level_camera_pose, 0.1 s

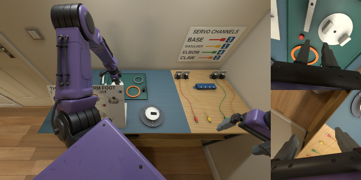R 345 363 79, 0 100 0, -73 0 68, 94. L -136 592 527, 12 99 0, -9 1 100, 32. Base. Head 43 52. Camera 1479, 0 79 62, 100 0 0
R586591270500600500427500568094 L466648382512599500491501600032 B500500500 E500500

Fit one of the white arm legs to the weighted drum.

L449651374515599500502500600032
